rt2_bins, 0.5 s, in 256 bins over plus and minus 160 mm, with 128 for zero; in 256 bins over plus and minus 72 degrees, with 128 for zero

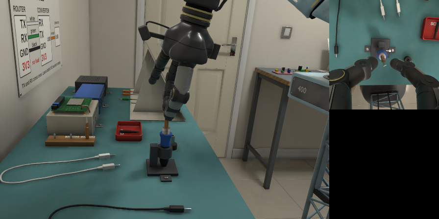R 591 70 1007, 19 -10 -98, -6 -99 9, 22, tips 0 -24 176, 30 124 157, 0 22 178, -30 123 159. Camera 717 628 1186, -19 -93 -31, -98 18 6

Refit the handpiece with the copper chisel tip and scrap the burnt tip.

0 111 87 156 128 124 146 218 128 128 128 128 128 128 128 128 128 128 128 127
